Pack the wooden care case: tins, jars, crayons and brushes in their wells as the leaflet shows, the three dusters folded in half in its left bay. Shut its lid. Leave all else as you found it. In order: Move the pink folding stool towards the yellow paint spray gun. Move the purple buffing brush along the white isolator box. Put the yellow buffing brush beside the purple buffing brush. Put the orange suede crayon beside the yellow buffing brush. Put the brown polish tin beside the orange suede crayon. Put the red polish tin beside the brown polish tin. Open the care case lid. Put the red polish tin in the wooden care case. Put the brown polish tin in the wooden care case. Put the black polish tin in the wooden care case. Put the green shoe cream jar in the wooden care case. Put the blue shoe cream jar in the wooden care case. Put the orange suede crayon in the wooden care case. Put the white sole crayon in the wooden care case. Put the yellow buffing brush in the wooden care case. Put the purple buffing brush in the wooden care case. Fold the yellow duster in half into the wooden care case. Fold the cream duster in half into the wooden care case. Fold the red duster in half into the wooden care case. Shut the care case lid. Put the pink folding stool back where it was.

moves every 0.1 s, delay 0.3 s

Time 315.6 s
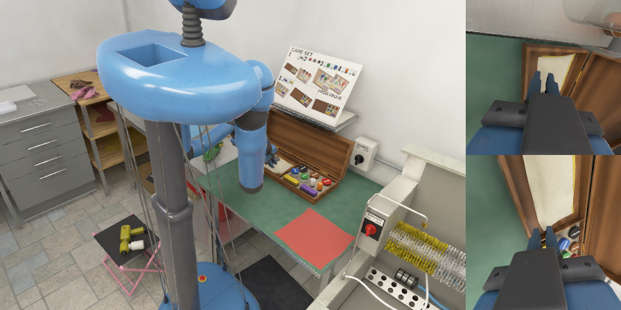C534 R552751606534589531566454560014e519703510 L519751643535589531566454559014e444706567

R497491497497500503500 L496492496497500503500
R499496499498500502500 L498496498
R499499500
hold
hold
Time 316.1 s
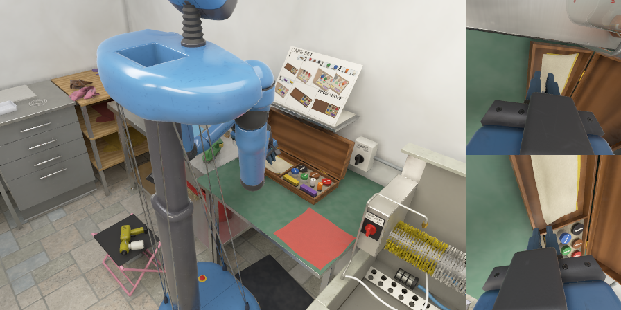C534 R550744604526594523570465563014e520702513 L516744641526594523570465563014e447706570

L500499500
hold
B500500499
B500500489
B500499472
B500499456
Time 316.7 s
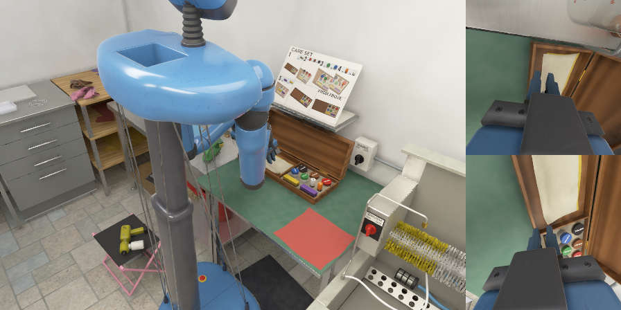C534 R550744604525594523570466563014e520702513 L516744641526594523570465563014e447706570

B500499446
B500499443
B500499448
R500499500 B500500461
B500500479
